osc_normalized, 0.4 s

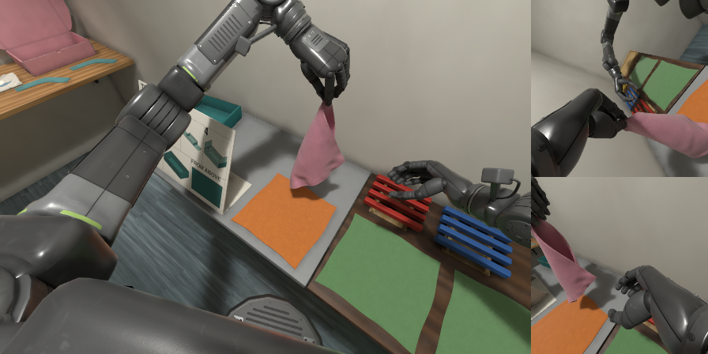R 433 -210 1023, 9 70 -71, 100 -7 6, 39, tips 15 20 124, 21 74 125, 4 74 125, -13 74 121, -28 76 109. L 516 -12 1173, 21 -34 -91, 58 80 -16, 0, tips 17 -44 124, 22 -53 127, 2 -46 124, -13 -47 122, -28 -49 109. Base. Head 14 52. Camera 68 16 1443, 59 15 -79, 24 -97 0

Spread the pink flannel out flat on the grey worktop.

[0.000, 0.000, 0.000, 0.000, 0.000, 0.000, 0.18, 0.000, 0.000, 0.000, 0.000, 0.000, 0.000, 0.000, 0.000, 0.000, 0.000, 0.000, 0.000, 0.000, 0.000, 0.000, -0.013, -0.005, -0.005, -0.041, -0.171, -0.259, 1.00, 0.000, 0.000, 0.000, 0.000, 0.000, 0.000, 0.000, 0.000, 0.000, 0.000, 0.000, 0.000, 0.000, 0.000, 0.000, 0.000, 0.000, 0.000, 0.000, 0.000]
